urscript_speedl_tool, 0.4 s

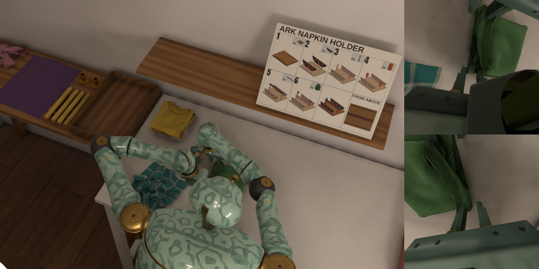R 61 1609 1148, 15 98 13, -91 9 39, 24. L 13 1609 1032, 37 92 11, 85 -29 -43, 24. Base. Camera 1648, 0 78 62, 100 -1 0

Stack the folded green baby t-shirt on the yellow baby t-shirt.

speedl(in_tool([-0.010, 0.013, -0.060, -0.11, 0.00, -0.01]), a=5) # right
rq_move(150) # right
speedl(in_tool([0.015, -0.002, -0.060, 0.18, 0.00, 0.00]), a=5) # left
rq_move(151) # left
set_base([0.000, 0.000, 0.000])
